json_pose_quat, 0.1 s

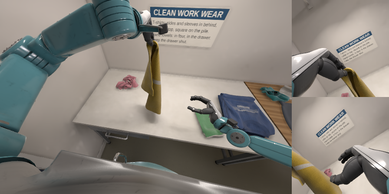R 446 -174 1116, 32 93 -17, 95 -32 0, 56, tips 15 11 124, 21 82 125, 4 82 125. L 516 69 1383, 52 -22 -83, -86 -13 -50, 0, tips 18 -35 125, 22 -50 126, 5 -46 125. Base. Head 10 50. Camera 100 14 1533, 63 11 -77, 18 -98 0
{"right": {"position": [0.446, -0.174, 1.116], "rotation": [0.376, -0.622, -0.445, -0.523], "gripper": 0.056, "thumb": [0.015, 0.011, 0.124], "index": [0.021, 0.082, 0.125], "middle": [0.004, 0.082, 0.125]}, "left": {"position": [0.516, 0.069, 1.383], "rotation": [0.101, -0.698, 0.653, -0.277], "gripper": 0.000, "thumb": [0.018, -0.035, 0.125], "index": [0.022, -0.050, 0.126], "middle": [0.005, -0.046, 0.125]}, "base": [0.000, 0.000, 0.000], "head": [0.176, 0.873]}

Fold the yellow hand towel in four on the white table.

{"right": {"position": [0.446, -0.171, 1.120], "rotation": [0.368, -0.627, -0.442, -0.525]}, "left": {"position": [0.519, 0.072, 1.382], "rotation": [0.106, -0.724, 0.624, -0.274], "thumb": [0.020, -0.073, 0.106], "index": [0.018, -0.023, 0.111], "middle": [0.005, -0.034, 0.118]}}
